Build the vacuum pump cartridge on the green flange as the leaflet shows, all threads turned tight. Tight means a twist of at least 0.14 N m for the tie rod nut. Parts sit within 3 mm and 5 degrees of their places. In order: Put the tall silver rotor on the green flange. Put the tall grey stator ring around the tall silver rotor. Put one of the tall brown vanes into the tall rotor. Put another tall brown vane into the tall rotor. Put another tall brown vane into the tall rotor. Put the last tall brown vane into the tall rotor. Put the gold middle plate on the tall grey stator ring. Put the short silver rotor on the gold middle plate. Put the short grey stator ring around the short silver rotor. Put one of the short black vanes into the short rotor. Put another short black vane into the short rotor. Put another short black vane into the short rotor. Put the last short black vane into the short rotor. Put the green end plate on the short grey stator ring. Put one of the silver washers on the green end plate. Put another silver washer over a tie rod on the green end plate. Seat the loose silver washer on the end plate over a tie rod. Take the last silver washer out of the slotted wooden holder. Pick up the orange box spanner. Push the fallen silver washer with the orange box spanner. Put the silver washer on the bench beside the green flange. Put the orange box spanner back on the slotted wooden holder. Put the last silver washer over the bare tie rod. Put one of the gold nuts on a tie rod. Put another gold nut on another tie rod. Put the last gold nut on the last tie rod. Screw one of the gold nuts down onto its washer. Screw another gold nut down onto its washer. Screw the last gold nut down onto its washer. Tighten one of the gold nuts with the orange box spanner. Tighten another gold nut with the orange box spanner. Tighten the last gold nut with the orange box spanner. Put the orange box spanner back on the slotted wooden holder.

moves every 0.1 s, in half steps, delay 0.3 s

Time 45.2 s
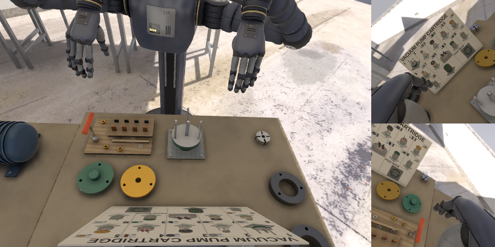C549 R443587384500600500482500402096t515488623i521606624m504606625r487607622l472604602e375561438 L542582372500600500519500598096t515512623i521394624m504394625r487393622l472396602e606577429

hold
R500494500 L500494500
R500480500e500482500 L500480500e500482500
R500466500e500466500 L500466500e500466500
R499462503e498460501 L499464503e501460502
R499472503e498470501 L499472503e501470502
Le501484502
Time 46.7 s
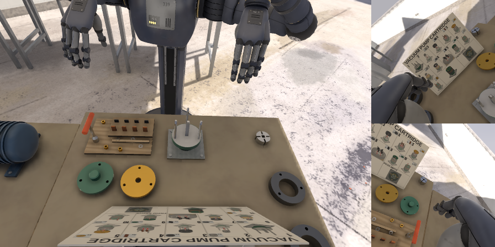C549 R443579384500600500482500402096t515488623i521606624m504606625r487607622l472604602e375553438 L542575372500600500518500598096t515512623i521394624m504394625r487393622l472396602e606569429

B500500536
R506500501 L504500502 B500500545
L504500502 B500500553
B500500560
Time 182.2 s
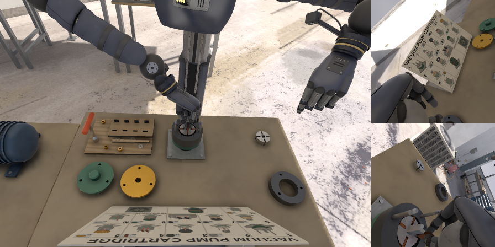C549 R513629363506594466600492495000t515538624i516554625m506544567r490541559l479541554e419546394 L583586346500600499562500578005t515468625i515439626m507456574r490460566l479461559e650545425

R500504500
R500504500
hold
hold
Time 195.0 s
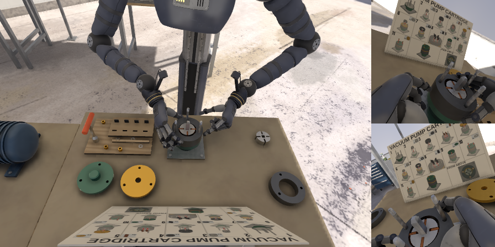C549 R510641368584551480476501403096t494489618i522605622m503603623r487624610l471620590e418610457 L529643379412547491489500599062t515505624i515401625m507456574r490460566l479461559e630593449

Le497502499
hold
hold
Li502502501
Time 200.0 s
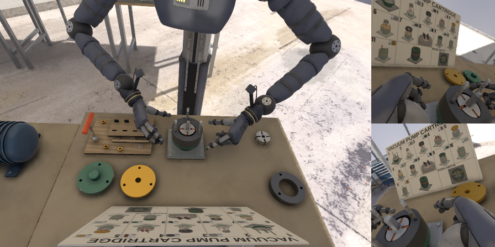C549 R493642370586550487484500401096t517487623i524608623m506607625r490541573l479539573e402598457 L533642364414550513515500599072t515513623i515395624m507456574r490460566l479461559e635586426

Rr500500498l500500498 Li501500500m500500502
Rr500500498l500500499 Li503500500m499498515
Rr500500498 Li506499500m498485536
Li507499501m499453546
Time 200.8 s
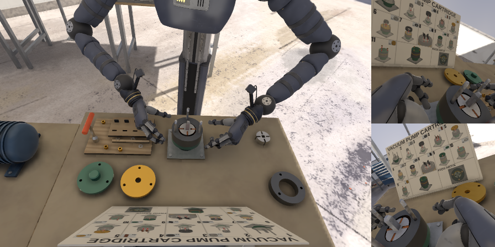C549 R493642370586550487484500401096t515488623i524606624m506606625r490540567l478539560e402598457 L533642364414550513515500599093t515513623i523394624m505415625r490460566l479461559e635586426

hold
R513502498 L488502503
R529504497 L472504505
R535506495 L463504506
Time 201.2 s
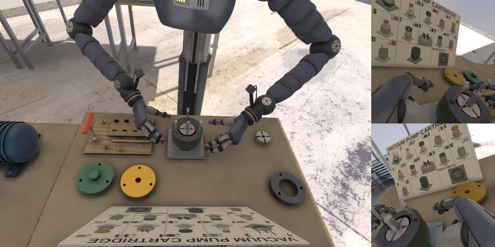C549 R493642370586550487484500401096t515488623i524606624m506606625r490540567l478539560e402598457 L533642364414550513515500599096t515512623i523396625m506394625r490460566l479461559e635586426

R534506494 L465504505
R531504496 L470504506
R525502498 L476502504
R521500498 L479500505
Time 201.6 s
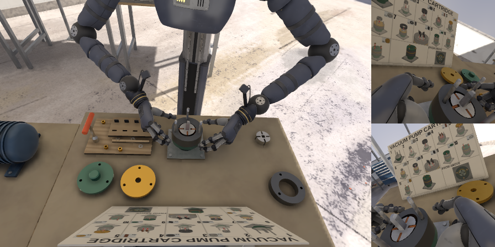C549 R501643369586550487485500401096t515488623i524606624m506606625r490540567l478539560e407602455 L526643365414550513515500599096t515512623i523396625m506394625r490460566l479461559e633588422

R518500498 L481500503
R511500498 L487500502
R504500499
hold
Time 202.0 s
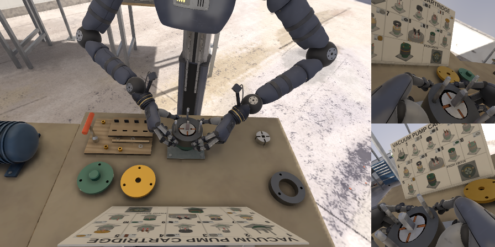C549 R504643369586550487484500401096t515488623i524606624m506606625r490540567l478539560e411605454 L521643366414550513515500599096t515512623i523396625m506394625r490460566l479461559e631589419

hold
Rt500503501i500497501m500498500 Lt500498501i501500500m500502500
R500500500t500506501i500492501m500495500 Lt500495501m500505500
Rt500506501i500493501m500495500 Lm500506500
Rt500501500i500499500m500495500 L498500501t500493501m500506500
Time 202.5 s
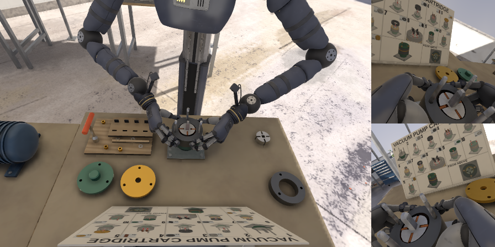C549 R505643369586550487484500401096t515488623i524605625m506606625r490540567l478539560e411605454 L521643366414550513515500599096t515512623i523396625m506394625r490460566l479461559e630589419

Rm500495500 L498500501t500499501m500506500
Rm500495500 Lt500498501i500501500m500501500
Rt500506501i500496501m500499500 Lt500481504i499509503m500509501r500500498l500500499
Rt500524503i500487502m500491500r500500498l501501498 Lt501463503i499517504m500517500r500500497l500500497
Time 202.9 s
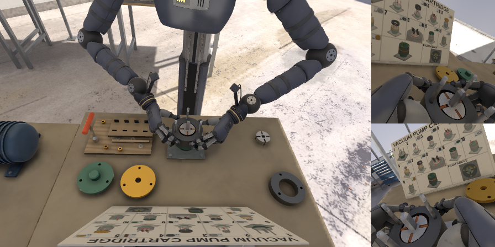C549 R505643369586550487484501401096t515490624i524603625m506600625r490540567l478539560e411605454 L521643366414550513515500599096t515509624i524396625m506400625r490460566l479461559e630589419

Rt501541502i499479503m500482500r500500497 Lt502452501i499522504m500522499r500500497
Rt502550499i499474503m500477499r500500497l501500497 Lm500522498r500500497l501499498
R502500499r500500497l501500497 Li499523503m500523498r500500497l501499498
Rt503548497i499474502m500477498r500500497 Lr500500497l501499498
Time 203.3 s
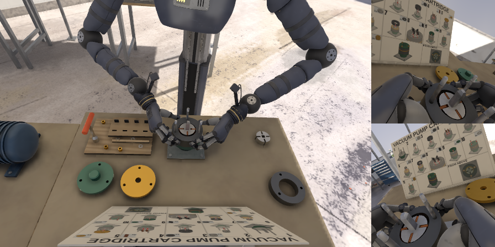C549 R505643369586550487484501401091t515494624i524602625m506598625r490540564l479540558e411605454 L521643366414550513515500599091t514506625i524398626m506402625r490460563l479460556e630589419

R504500499r500500497l500500498 Lt502454499r500500497l500500498
Rr500500497l500500498 L496500501
Lr500499497l500500498
Rr500501497l500501498
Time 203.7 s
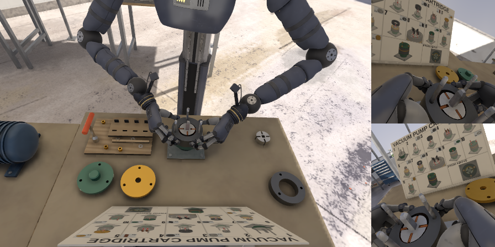C549 R505643369586550487484501401090t515494624i524601625m506597625r490540561l479539555e411605454 L521643366414550513515500599090t514506625i524399626m506402625r490460560l479459554e631589418

R506500498 L494500502
Lt503454499r499499499l500499499
Rr500501498l500501498
hold
Lr500499499l500500499
Rr499501499
hold
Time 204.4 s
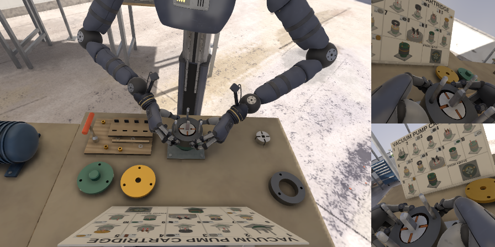C549 R505643369585550487484501401091t514493624i524601625m506597625r490542556l478541551e411605454 L521643366414550513515500599090t514506625i523399626m506402625r490458556l478459551e631589418

hold
R507498500 L494498502
R507496500e501498494
R509494499 L492496503
R509492499 L492492503
R507490500t505549497r500501500 L492490503
R507488500 L492488503t505455500r500499500
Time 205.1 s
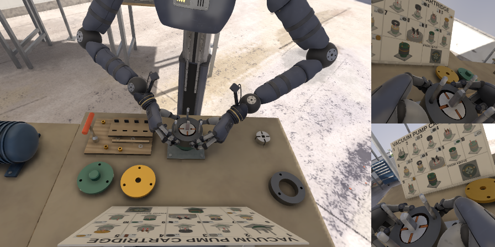C549 R505643368585551487484501401091t514493624i523601625m506597625r490542556l478541551e410604453 L521643366415550513515500599090t514506625i523399626m506402625r490458556l478459551e631589418

R507484500 L492484503
R507480500 L492482503
R507478500t508549498 L494480502
R507480500 L494480502t508455500
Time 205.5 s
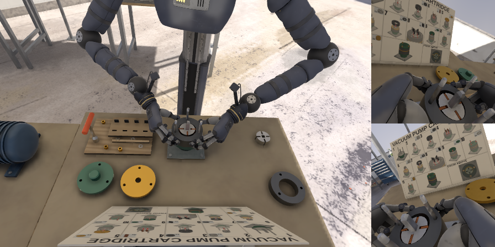C549 R505643368585551487484501401090t512494624i523601625m505597625r490543556l478541551e410604453 L521642366415551513514499599090t512506625i523399626m505402625r490457556l478459551e631588417

R507484500
R507486500t509549497i499475502
Lt509454500i500521503m500522499
hold
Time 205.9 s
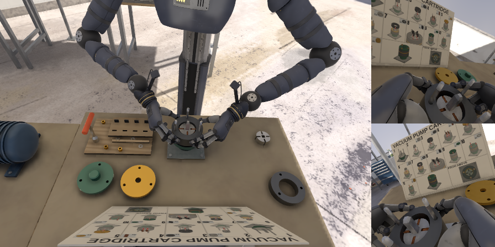C549 R505641368585551486483501401090t512494624i523601625m505597625r490543556l478541551e410604453 L521640366415551513514500599090t511506625i523399626m505402625r490457556l478459551e632587416

Rt510549498m500478499
hold
Lt510455500
R507488500 L493488504
R507484500 L493484504
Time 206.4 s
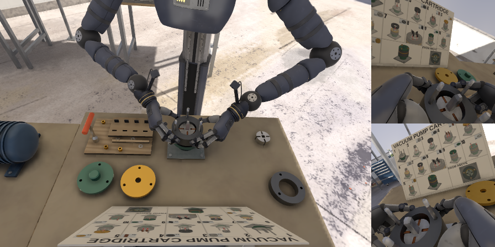C549 R505641368585551487484501401090t513494624i522601625m504597625r490543556l478541551e410604453 L521640366415551513515500599090t512506625i522399626m504403625r490457556l478459551e632587416

R507480500 L493482504
R507478500 L493480504
R507478500 L493480504
R506476501 L492478503
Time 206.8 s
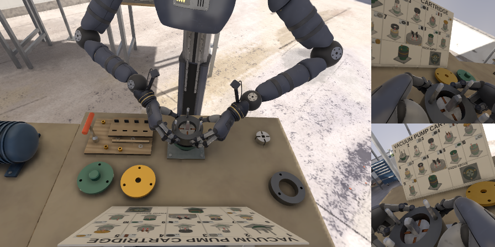C549 R505639368585551487484501401090t513493624i522601625m504597626r490543556l478541551e409603452 L521639366415551513515500599090t513506625i522399626m504402625r490457556l478459551e632586416

R506476501 L492478503
R507476500 L493478504
R507478500 L493478504
R507478500 L493480504
